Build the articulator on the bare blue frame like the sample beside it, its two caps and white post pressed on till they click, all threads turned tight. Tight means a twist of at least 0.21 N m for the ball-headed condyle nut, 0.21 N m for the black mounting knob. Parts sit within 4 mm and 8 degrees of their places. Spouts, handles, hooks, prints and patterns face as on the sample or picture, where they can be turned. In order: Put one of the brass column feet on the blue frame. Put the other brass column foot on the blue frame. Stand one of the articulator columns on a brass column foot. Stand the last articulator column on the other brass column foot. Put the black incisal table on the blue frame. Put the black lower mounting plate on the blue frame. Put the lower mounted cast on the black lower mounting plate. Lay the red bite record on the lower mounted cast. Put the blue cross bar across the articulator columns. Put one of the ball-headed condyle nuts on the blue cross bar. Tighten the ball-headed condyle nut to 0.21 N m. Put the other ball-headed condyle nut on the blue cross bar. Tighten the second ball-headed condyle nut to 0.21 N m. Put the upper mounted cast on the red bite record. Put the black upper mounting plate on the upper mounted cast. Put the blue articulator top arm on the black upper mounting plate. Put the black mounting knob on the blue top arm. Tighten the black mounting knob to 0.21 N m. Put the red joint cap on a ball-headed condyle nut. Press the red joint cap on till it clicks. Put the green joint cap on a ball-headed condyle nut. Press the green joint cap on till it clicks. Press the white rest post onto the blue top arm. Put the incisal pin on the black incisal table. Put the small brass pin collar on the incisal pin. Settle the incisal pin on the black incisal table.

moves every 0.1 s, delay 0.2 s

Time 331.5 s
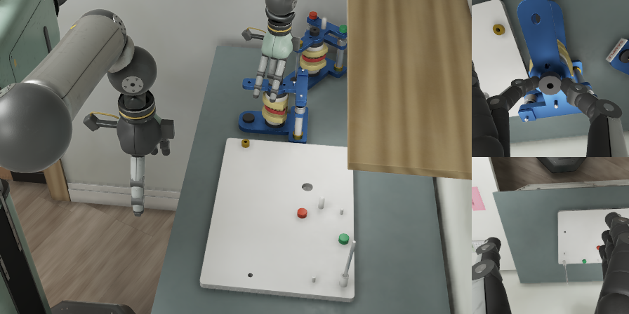C544 R461711456500600500510500600126t500425645i523574647m500574647r477574647e441620386 L529762595501600499557500582023t500521645i523408638m500480646r477406636e462662614

L499499498500553500500i500505503r500507504
L498498498499553500500
L498498499499554500500i500503502r500506503
L498499498500554500500i500502501e503502497
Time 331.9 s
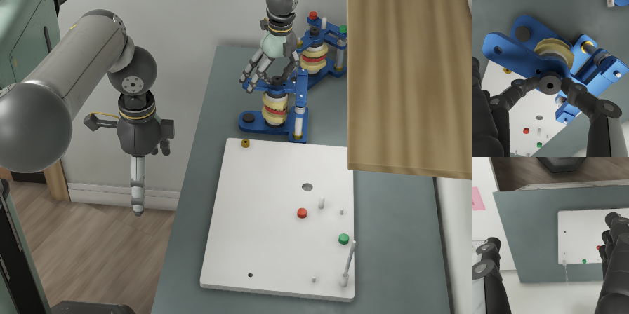C544 R461711456500600500510500600126t500425645i523574647m500574647r477574647e441620386 L529762595500600499599500515023t500521645i523414641m500480646r477415642e462659613

L498499498500553500500r500505502
L498498499499553500500e504503496
L498498499500554500500i500501500r500503501
L498499499500554500500e503502497
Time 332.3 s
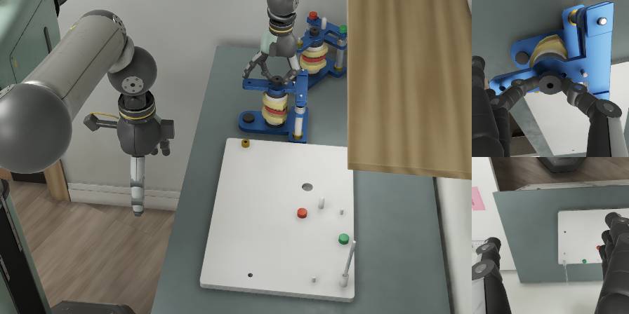C544 R461711456500600500510500600126t500425645i523574647m500574647r477574647e441620386 L529762595499600499579500439023t500521645i523417643m500480646r477420644e463659612

L498498498500553500500i500502501
L498498499500548500500i500503502
L498499499500541500500
L498499499499524500500
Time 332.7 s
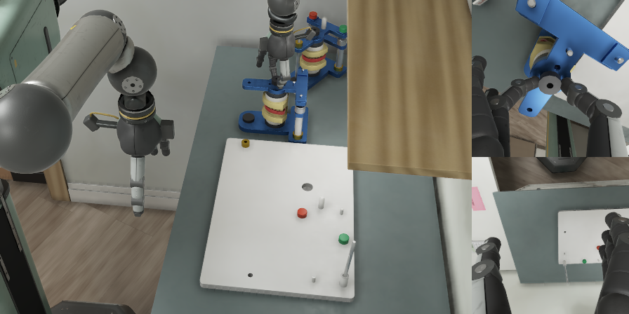C544 R461711456500600500510500600126t500425645i523574647m500574647r477574647e441620386 L529762595499600500512500401023t500521645i523418643m500480646r477422645e464658611

Lt500487495i500500499m500520492
L498498499500501500500t500489496i500499499m500517494
Lt500493498i500500499m500510497r500501501
Lt500495499i500502501m500508498
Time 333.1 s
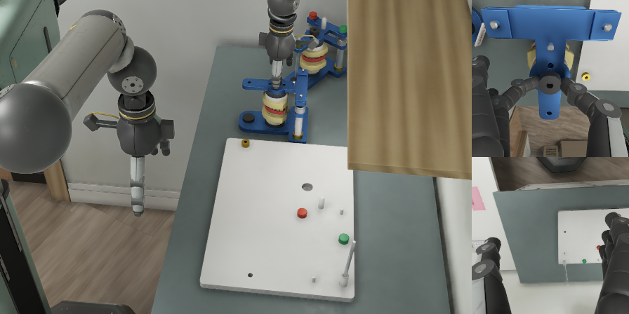C544 R461711456500600500510500600126t500425645i523574647m500574647r477574647e441620386 L529762595499600500482500402023t500521644i523421645m500480646r477422645e464657611

Lt500498499i500501501m500503499r500501500
L498498500500497500500t500500499m500501500r500500499
L498498500500484499500t500501500m500500499r500499499
L498497499500470498500
L498497499500458498500t500501500m500499500
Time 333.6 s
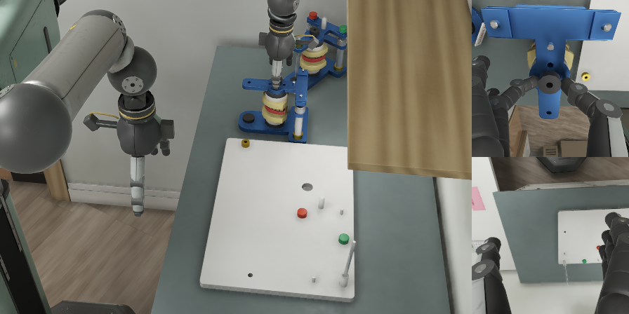C544 R461711456500600500510500600126t500425645i523574647m500574647r477574647e441620386 L529762595499600500487500401026t500522645i523421645m500478647r477424645e463658611

L498498500500451499500t500503500m500497500
L498499499501448500500t500506500i500492495m500494501r500492496
L500499499501447500500t500506500i500488493m500495500r500484492
L499499499500445500500t500505500i500486492m500497500r500485492
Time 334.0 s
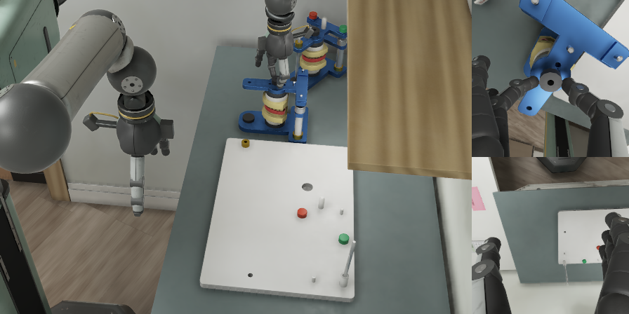C544 R461711456500600500510500600126t500425645i523574647m500574647r477574647e441620386 L528762595501600500549499413030t500525645i523421645m500477646r477422645e462661614

L498499499500446500500t500502500i500487491r500485490
L498499499501445500500i500490492r500489492e503505497
L499499499501445500500i500493494
L499498499501446500500i500492493r500496496e504500496
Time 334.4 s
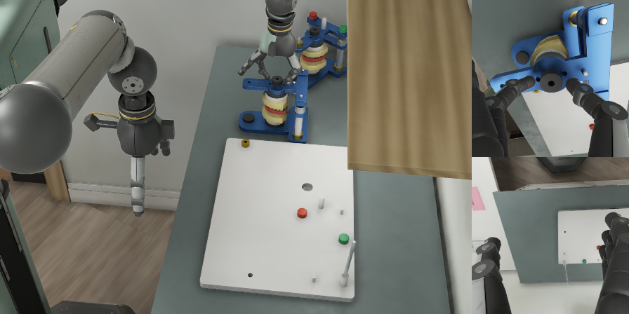C544 R461711456500600500510500600126t500425645i523574647m500574647r477574647e441620386 L528762595500600500597500477039t500529645i523405635m500473646r477404635e461664614

L499499499500446500500r500498498
Re501501499 L499498498500446499500i500496496e503498497
L498499499501445500500i500496496
L499498499501446500500e504498496
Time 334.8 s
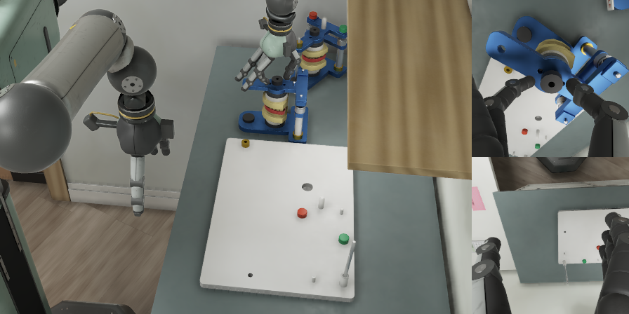C544 R461711456500600500510500600126t500425645i523574647m500574647r477574647e441620386 L528762595500600500583500556039t500529645i523400632m500473646r477398630e462665614

L498500500500447500500i500498498
L499499499500451499500i500498498e501501498
L499499500501458500500e503498498
L499498499501475500500
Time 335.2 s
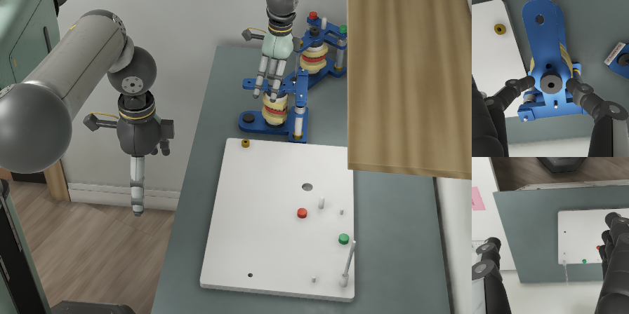C544 R461711456500600500510500600126t500425645i523574647m500574647r477574647e441620386 L528762595499600500518500598039t500529645i523401632m500473646r477398629e462665614

L498498499500491500500i500497498
hold
L499499499i500496496
Lt500498500m500501500
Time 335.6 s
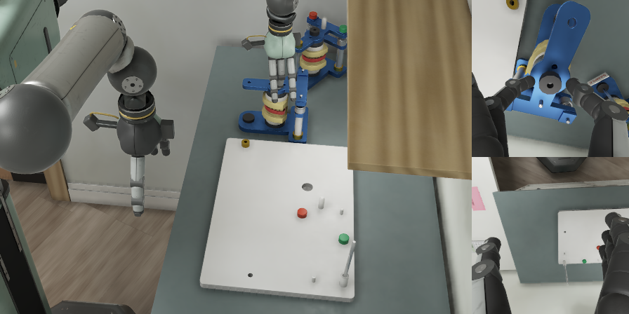C544 R461711456500600500510500600126t500425645i523574647m500574647r477574647e441620386 L528762595499600500487500599039t500529645i523401632m500473646r477398629e462664614

L499500499500500499500t500495500m500505500
L499500499500500498500t500495500
Lt500495500m500505500
L498499499500501499500t500495500m500505500
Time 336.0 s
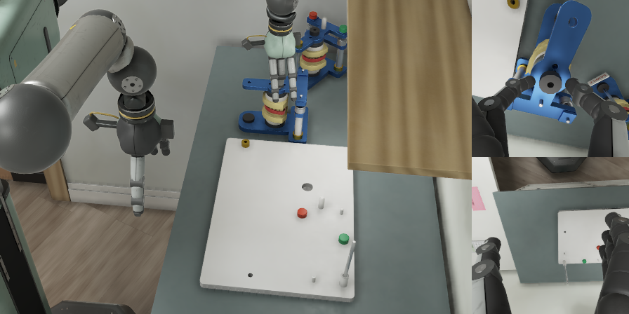C544 R461711456500600500510500600126t500425645i523574647m500574647r477574647e441620386 L528762595500600500487500599034t500527645i523398629m500475646r477398629e461664614

Lt500495500m500504500
L499498499500500500500t500495500m500505500
Lt500497499m500504499
L499499499500503500500t500492497i500503503m500514495r500504504
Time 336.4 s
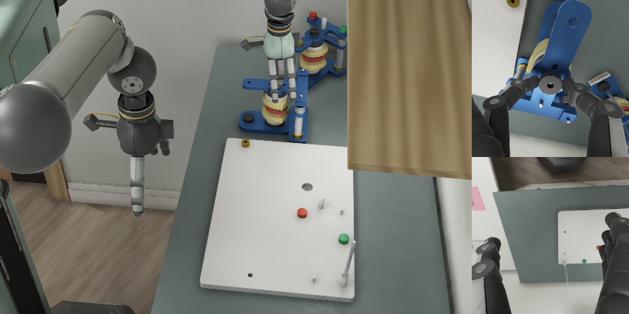C544 R461711456500600500510500600126t500425645i523574647m500574647r477574647e441620386 L528762595501600500487501599025t500522645i523398629m500479647r477398629e461664615

L499499499500517500500t500486494i500506505m500522490r500506505
L499499499500534500500t500485494i500506505m500523490r500506505e504493496
L499498499500545500500t500484494i500506505m500524490r500506505
L499498499500551500500i500506505r500506505
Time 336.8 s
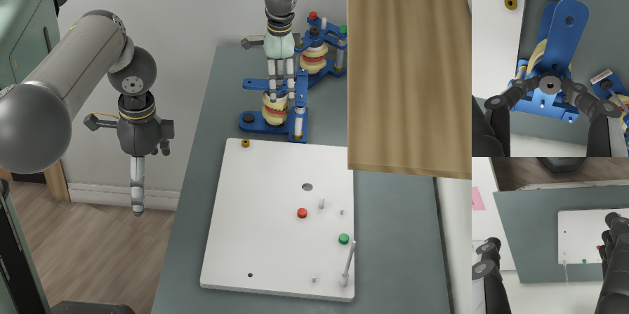C544 R461711456500600500510500600126t500425645i523574647m500574647r477574647e441620386 L528762595501600499505501600022t500521645i523401632m500481646r477402633e461663614

L499499499500553500500i500507505r500507505
L498498499500554500500i500507505
L498498499500554500500i500507504
L499499498499554500500i500507504r500504503
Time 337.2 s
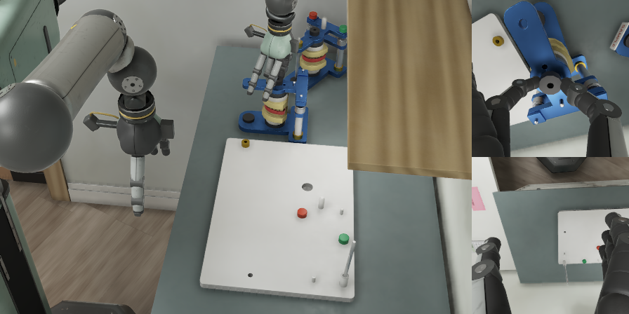C544 R461711456500600500510500600126t500425645i523574647m500574647r477574647e441620386 L528762595500600499573500569022t500521645i523408638m500481646r477409639e462660613

L499498498499553500500i500506503r500505503e503501497
L499498498500553500500i500506503r500503502
L498499498500553500500e503502497
L498498498500553500500i500505502r500501500
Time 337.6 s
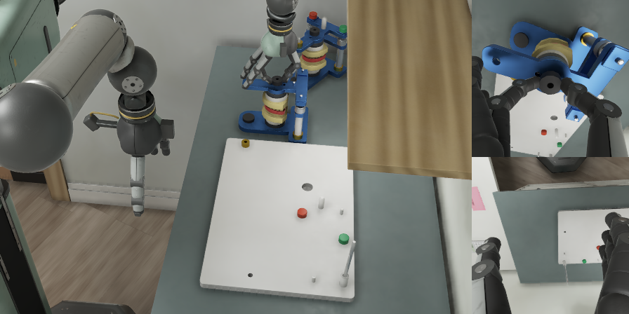C544 R461711456500600500510500600126t500425645i523574647m500574647r477574647e441620386 L529762595500600499600500495022t500521645i523416642m500481646r477414642e463659612

L498498499499554500500
L498498498499555500500e503501497
L498498498500554500500r500503501
L498499499500553500500r500504502e503502497
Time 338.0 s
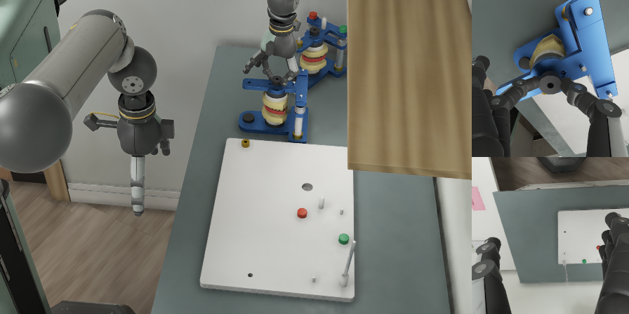C544 R461711456500600500510500600126t500425645i523574647m500574647r477574647e441620386 L529762595499600499565500424022t500521645i523422645m500481646r477416642e463659612

L498498499500548500500
L497498499500541500500r500504502
L498498499500524500500
L498498499500508500500
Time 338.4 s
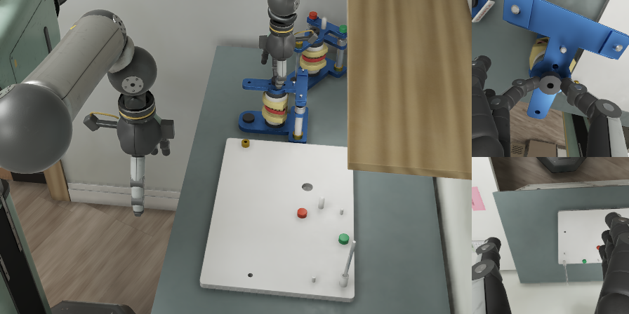C544 R461711456500600500510500600126t500425645i523574647m500574647r477574647e441620386 L529762595499600500496500400022t500521645i523422645m500481646r477419644e464658611

hold
hold
Lt500488496m500518493
L498498499500497500500t500496499m500506498
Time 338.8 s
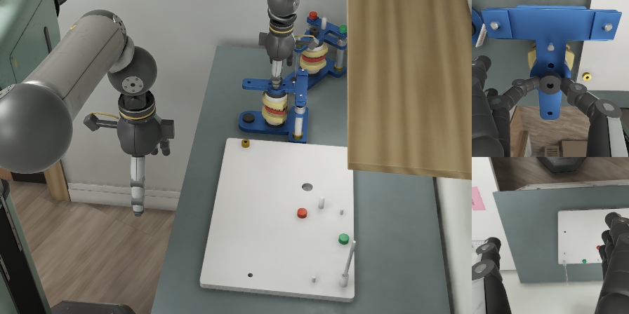C544 R461711456500600500510500600126t500425645i523574647m500574647r477574647e441620386 L529762595499600501481500402022t500521645i523422645m500481646r477422645e464658611

L497497499500484499500t500501500m500499500
L497497499500470498500
L497498499500459499500t500501500
L498498499500451499500t500501500m500500499
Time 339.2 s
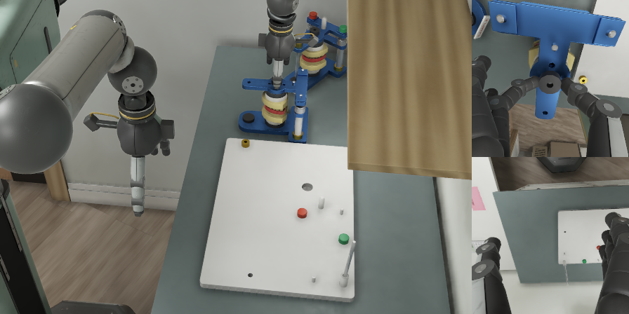C544 R461711456500600500510500600126t500425645i523574647m500574647r477574647e441620386 L528762595500600500505500400026t500522645i523422645m500479647r477422645e462659613

L499498499500447499500t500503500m500498500
L499499500500447500500t500506500i500492496m500494500r500492496
L499499500500446500500i500486493r500486492
L499499499501445500500i500486492r500485491
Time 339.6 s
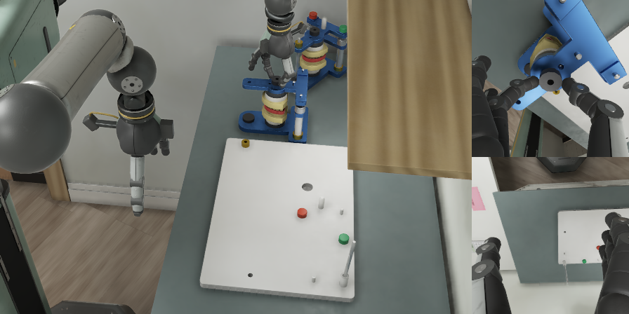C544 R461711456500600500510500600126t500425645i523574647m500574647r477574647e441620386 L528762595501600500573499432031t500525645i523421644m500477646r477420644e461663614

L499499498501446500500i500487491r500487491
L499499499501446500500i500488491r500489491e504500497
L498499499501446500500r500492493
L499498498500446499500i500495496e502497498
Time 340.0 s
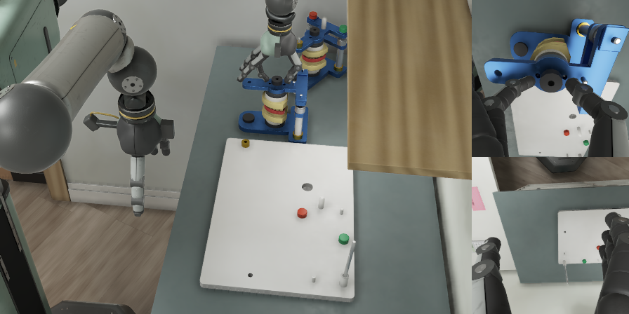C544 R461711456500600500510500600126t500425645i523574647m500574647r477574647e441620386 L528762595500600501600500507039t500529645i523403634m500473646r477403634e461665614

L498499499500446500500i500498498r500497498
L499498499500446500500e503500497
L499500499501446500500e504498497
L499498499501447500500
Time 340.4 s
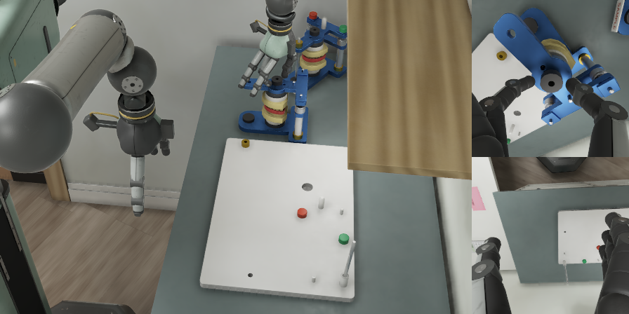C544 R461711456500600500510500600126t500425645i523574647m500574647r477574647e441620386 L528762595500600500563500578039t500529645i523398630m500473646r477397629e462665614

L499498499501451500500e503502498
L498499500500458500500e502498498
L499498499500475500500
hold
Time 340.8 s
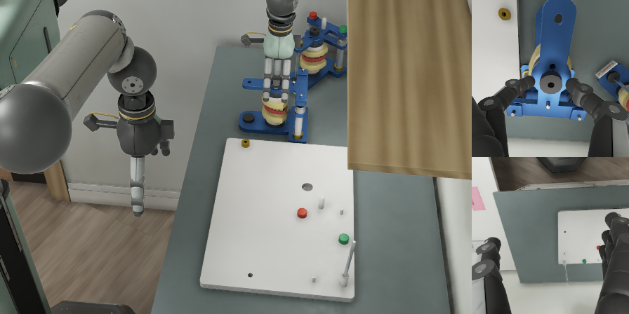C544 R461711456500600500510500600126t500425645i523574647m500574647r477574647e441620386 L528762595499600500495500600039t500529645i523397629m500473646r477398629e462664614

hold
hold
L498499500500500498500t500498500m500501500
Lt500495500m500505500
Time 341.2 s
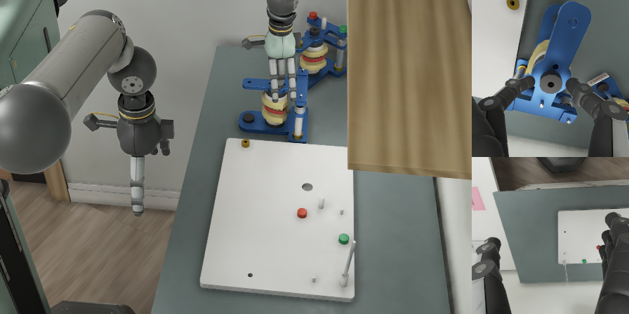C544 R461711456500600500510500600126t500425645i523574647m500574647r477574647e441620386 L528762595499600500487500599039t500529645i523397629m500473646r477398629e462664613

L498499500500500498500t500495500
Lt500495500m500504500
Lt500495500m500504500
Lt500495500m500504500
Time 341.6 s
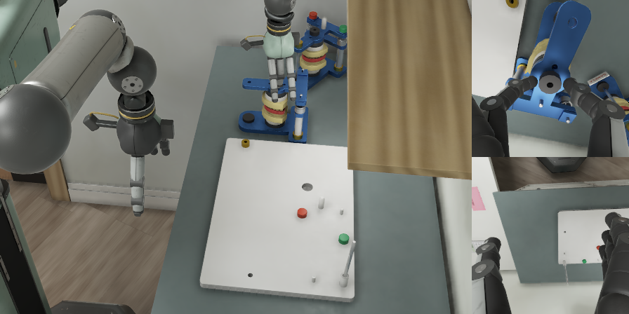C544 R461711456500600500510500600126t500425645i523574647m500574647r477574647e441620386 L528762595502600500487500599030t500525645i523397629m500477646r477398629e460664615

Lt500495500m500504500
L499499499500503500500t500497499m500504499
L499499499500517500500t500491496i500504504m500513495r500503503
L499499499500534500500t500486494i500506505m500522491r500506505
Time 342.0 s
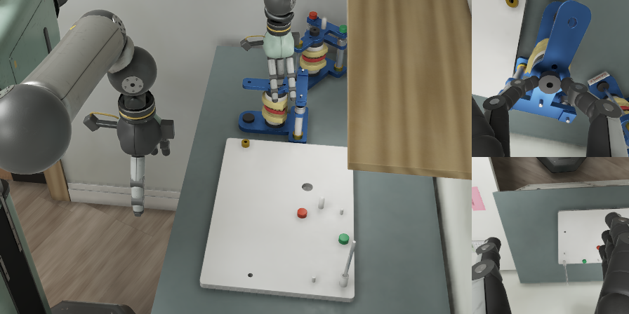C544 R461711456500600500510500600126t500425645i523574647m500574647r477574647e441620386 L528762595502600500489500599025t500522645i523397629m500479647r477398629e461664615

L499499499499545500500t500485494i500506505m500523490r500506505
L499499499499551500500t500485494i500506505r500506505e505492494
L499499498500553500500i500506505m500523491r500506505
L498498498500554500500i500507505r500506505
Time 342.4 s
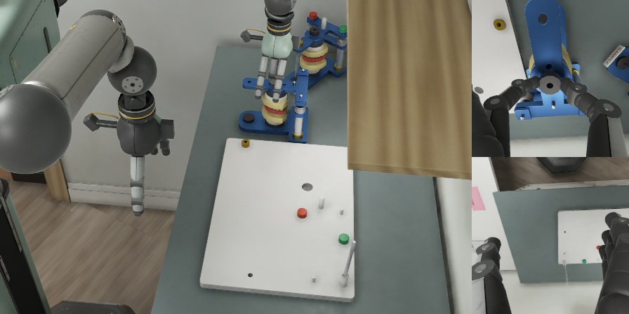C544 R461711456500600500510500600126t500425645i523574647m500574647r477574647e441620386 L528762595501600498549501587022t500520644i523403634m500481646r477404634e461662614

L498498499500554500500r500506504
L499499499500553500500
L499499499500554500500i500505503
L498498498500554500500e504502496
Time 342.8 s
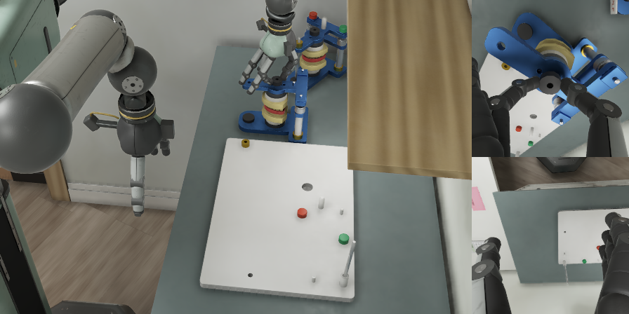C544 R461711456500600500510500600126t500425645i523574647m500574647r477574647e441620386 L528762595500600499597501525022t500520644i523410639m500481646r477413641e462659613

L498498499500554500500i500505503
L498499499499553500500e504504496
L497499498499554500500
L497499499500554500500i500502501e503503497
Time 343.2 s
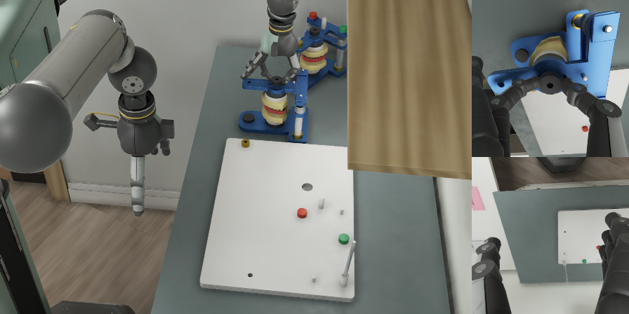C544 R461711456500600500510500600126t500425645i523574647m500574647r477574647e441620386 L529762595499600499585500447022t500521644i523415642m500481646r477415643e463659612

L497499499500554500500
L497499499500552500500
L497499499500549500500i500502501
L497498499500541500500
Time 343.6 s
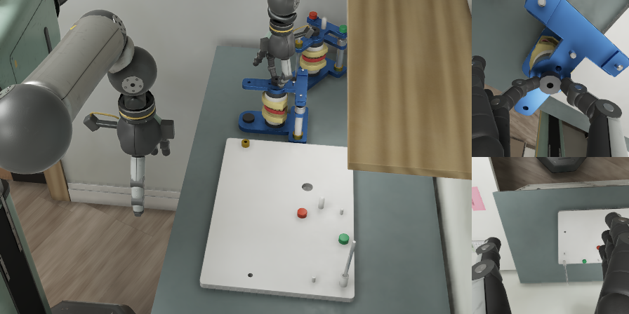C544 R461711456500600500510500600126t500425645i523574647m500574647r477574647e441620386 L529762595499600500521500402022t500521644i523417643m500481646r477415643e463658611

L497498499500525500500
hold
hold
hold
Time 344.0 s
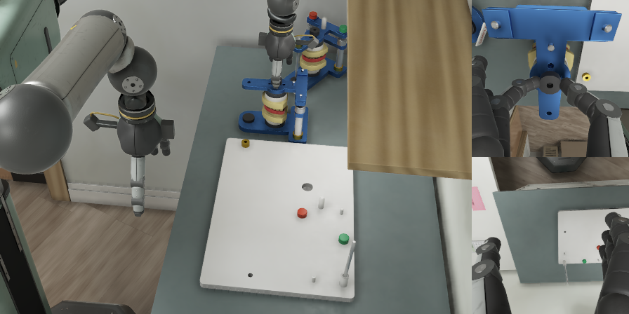C544 R461711456500600500510500600126t500425645i523574647m500574647r477574647e441620386 L529762595499600500481500402022t500520644i523418644m500481646r477415643e464656611

Lt500492498m500512496r500498499
L497498500500497500500t500499500m500501500r500499500
L497498500500484500500t500501500m500499500
L496498500500469499500
L497498500500457498500t500501499m500500499r500501500
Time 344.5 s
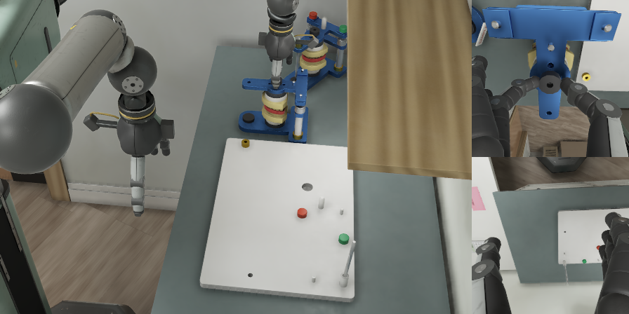C544 R461711456500600500510500600126t500425645i523574647m500574647r477574647e441620386 L528762595499600500491500400025t500522645i523418644m500479647r477415643e463657611

L498498499500450499500i500499499m500500499r500500501
L499498499500447500500t500504500i500496498m500496500r500498499
L499499499500446500500t500506500i500488493m500494501r500490493
L499499499501445500500t500506500i500487491r500493495
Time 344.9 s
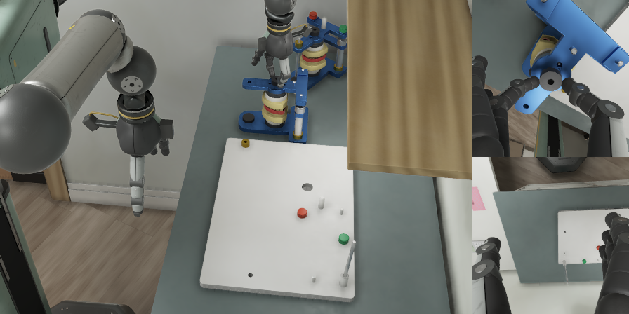C544 R461711456500600500510500600126t500425645i523574647m500574647r477574647e441620386 L528762595500600499558499418029t500524644i523417643m500478646r477414642e462661614

L499499499501445500500t500504500i500486490r500488491e502506499
L499499499501445500500t500501500
L499499499501446499500i500493494r500492494
L498499499501447499500e501505500
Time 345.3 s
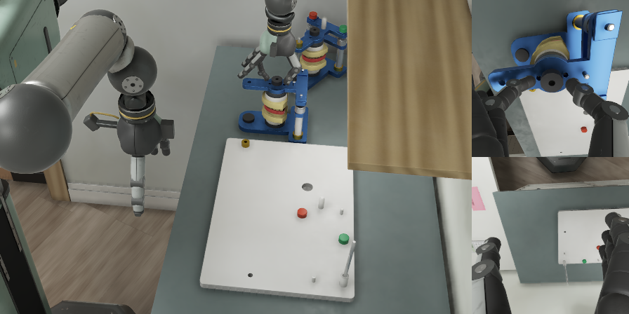C544 R461711456500600500510500600126t500425645i523574647m500574647r477574647e441620386 L528762595500600500599500488038t500529645i523401632m500473647r477406637e461664614

L498499499500446500500i500498498r500496497e503499497
L499499499500445500500i500496496r500496496
L499498499500446500500i500496496r500496496e503500496
L499499499501446500500
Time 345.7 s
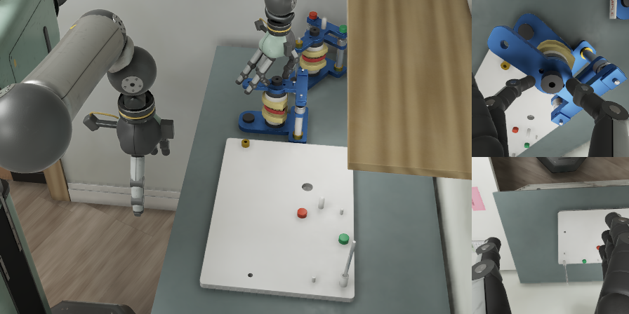C544 R461711456500600500510500600126t500425645i523574647m500574647r477574647e441620386 L528762595500600501577500563038t500529645i523401632m500473647r477402633e461665614

L499498499501447500500e504499496
L498499499500450500500e503497497
L499498499500458499500
L498499499501475500500i500496496
